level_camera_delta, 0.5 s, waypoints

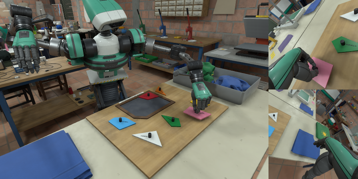R -406 197 650, 0 100 0, 38 0 -92, 96, tips 15 -12 123, 21 106 124, 4 106 125, -13 107 122, -28 104 102. L 293 464 687, 0 100 0, -13 0 99, 2, tips 15 -34 124, 16 -58 125, 6 -44 71, -10 -40 63, -21 -39 57. Camera 511, -1 44 90, 100 3 0

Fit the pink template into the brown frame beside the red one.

R500500501500500500500 L485475510500534500498t501491497i501508497m500500495r500500495l500499496
